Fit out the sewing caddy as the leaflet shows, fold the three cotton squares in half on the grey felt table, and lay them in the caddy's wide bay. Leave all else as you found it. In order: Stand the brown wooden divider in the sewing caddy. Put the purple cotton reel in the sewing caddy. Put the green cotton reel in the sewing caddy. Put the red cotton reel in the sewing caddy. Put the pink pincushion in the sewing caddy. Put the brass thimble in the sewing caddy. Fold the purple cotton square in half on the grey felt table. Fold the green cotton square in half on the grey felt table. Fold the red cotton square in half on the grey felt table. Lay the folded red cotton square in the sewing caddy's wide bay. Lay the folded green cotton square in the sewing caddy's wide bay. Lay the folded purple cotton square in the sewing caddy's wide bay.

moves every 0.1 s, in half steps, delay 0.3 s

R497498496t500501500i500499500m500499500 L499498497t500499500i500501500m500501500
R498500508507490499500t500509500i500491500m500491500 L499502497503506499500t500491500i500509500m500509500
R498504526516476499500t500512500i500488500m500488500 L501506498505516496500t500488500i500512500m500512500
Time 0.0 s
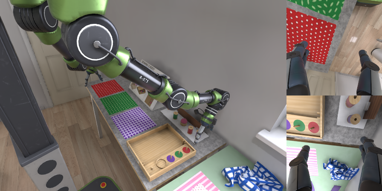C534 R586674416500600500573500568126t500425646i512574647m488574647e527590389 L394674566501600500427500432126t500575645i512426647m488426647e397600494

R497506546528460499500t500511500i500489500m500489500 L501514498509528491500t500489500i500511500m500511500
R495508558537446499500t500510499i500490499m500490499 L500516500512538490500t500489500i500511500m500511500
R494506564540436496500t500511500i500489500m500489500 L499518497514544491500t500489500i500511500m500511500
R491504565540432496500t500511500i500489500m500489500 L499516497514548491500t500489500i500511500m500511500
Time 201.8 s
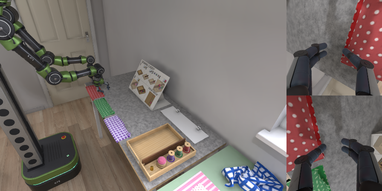C534 R413697573534587536580454537038t500471646i512526647m488526647e343629502 L392697608548587511427546450039t500530647i512474646m488474647e296629584

R384470415501502467500 L369470443527498483500
R391472419500502469500 L376472447526498484500
R409476432500502473500 L397474456523498487500
R431480446501502480500 L419480465517498489500
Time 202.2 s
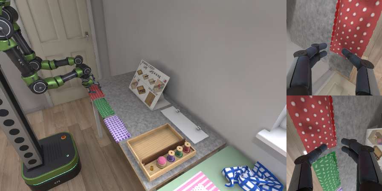C534 R396692561547581535572441536037t500472645i512526647m488526647e323637485 L374692600554581523432558456037t500528646i512474646m488474647e272637575

R458488467 L450488479
R480494483
hold
hold
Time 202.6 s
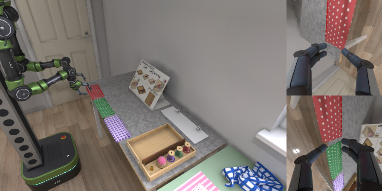C534 R381688549560572535563431535037t500472645i512526647m488526647e307637467 L356687593560573533437569464036t500527645i512474646m488474647e248637570

hold
L498498499
hold
hold
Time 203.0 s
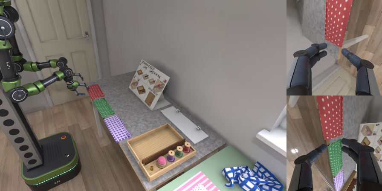C534 R379687547561571535562429535037t500472645i512526647m488526647e305637464 L353687592561571535438570465036t500527645i512474646m488474647e244637570

R496500498
hold
hold
hold
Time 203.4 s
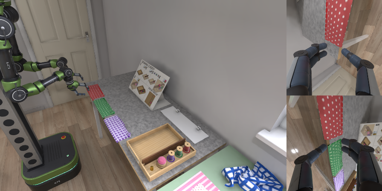C534 R379687547561571535562429535037t500472645i512526647m488526647e305637464 L353687592561571535438570465036t500527645i512474646m488474647e244637570

R501522503502500496500t500499500i500502500m500502500 L500522500504500497500t500502500i500499500m500498500
R503546508503500495500 L503548504505500496500
R507580513505500491500 L507582508506500492500
R510600516506500489500t500499500 L512600511506500489500
R516600517506500489500 L516600513506500488500
R519586519506500489500 L521586516506502489500
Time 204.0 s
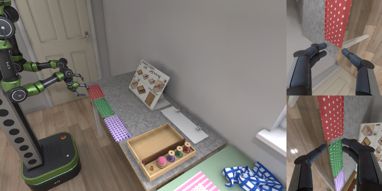C534 R379690548562570536561429534038t500472645i512527647m488527647e305637464 L354690592562570536439571465039t500529645i512473646m488473647e244637570

R529558522505500491500 L528558519505502491500
R537534524504498493500 L537534524504500493500
R540516523503498495500 L540516523503500495500
R538506522i500499500m500499500 L536506521502500496500
